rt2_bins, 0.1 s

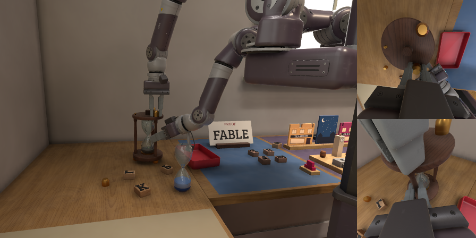R 476 249 107, 79 36 -50, 42 -91 0, 12. L 476 250 207, 0 1 -100, -45 -89 -1, 23. Base. Camera -255 704 365, 77 -60 -21, -61 -79 3

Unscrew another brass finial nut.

0 128 128 128 128 128 128 255 128 128 128 128 128 173 255 128 128 128
